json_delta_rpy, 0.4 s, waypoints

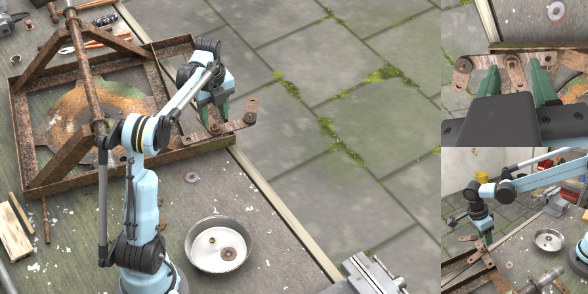R 327 290 138, -1 -1 -100, -100 5 0, 43. Camera -148 -683 1299, 29 58 -76, 86 -50 -6

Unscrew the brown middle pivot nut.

{"arm": {"position": {"x": 9.7, "y": 21.4, "z": -18.8}, "rotation": {"roll": 0.6, "pitch": -0.2, "yaw": -7.8}}}
